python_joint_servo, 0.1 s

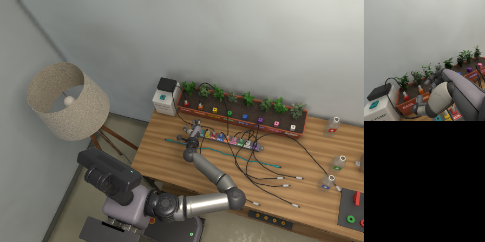R joints 79 69 85 133 1 52 -19, 521 -91 1058, 57 72 -40, 79 -61 4, 15, tips 13 20 91, 14 59 92, 5 36 62, -8 34 55. Torso joints 821. Base. Camera -77 -474 2460, 38 27 -89, 32 -94 -15
arm.servo_j([1.371, 1.207, 1.480, 2.318, 0.021, 0.902, -0.329])
arm.gripper.move(0.015)
arm.move_thumb(0.013, 0.020, 0.091)
arm.move_index(0.014, 0.059, 0.092)
arm.move_middle(0.005, 0.036, 0.062)
arm.move_ring(-0.008, 0.034, 0.055)
torso.move(0.821)
base.move(0.000, 0.000, 0.000)

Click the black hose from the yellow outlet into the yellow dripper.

arm.servo_j([1.467, 1.335, 1.432, 2.351, 0.171, 0.875, -0.601])
arm.move_index(0.014, 0.060, 0.092)
arm.move_middle(0.006, 0.037, 0.062)
arm.move_ring(-0.008, 0.033, 0.056)
